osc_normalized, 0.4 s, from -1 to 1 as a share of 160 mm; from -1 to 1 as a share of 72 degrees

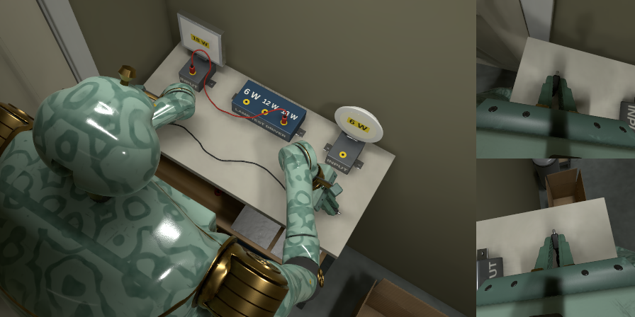R 416 -270 877, 3 -57 -82, -100 -5 0, 12. L 389 292 878, -1 58 -81, 100 2 0, 12. Base. Camera -103 -314 2166, 36 23 -91, 54 -84 0

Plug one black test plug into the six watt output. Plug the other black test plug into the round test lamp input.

[-0.006, 0.006, 0.168, 0.039, -0.033, -0.037, 1.00, -0.002, -0.028, 0.166, -0.042, -0.026, 0.026, 1.00, 0.000, 0.000, 0.000]
